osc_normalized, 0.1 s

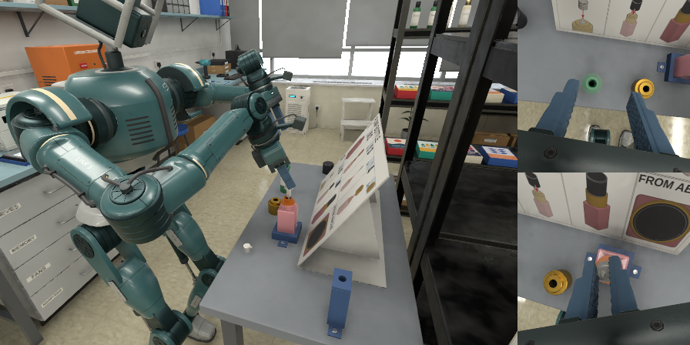R 484 27 162, 38 23 -90, 52 -86 0, 13. L 394 222 225, 44 0 -90, -2 -100 -1, 51. Base. Camera 654 -551 499, -35 81 -46, 92 39 -3

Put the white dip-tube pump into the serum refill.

[-0.003, 0.001, -0.035, 0.000, 0.000, 0.000, 1.00, 0.000, 0.000, 0.000, 0.000, 0.000, 0.000, 0.08, 0.000, 0.000, 0.000]
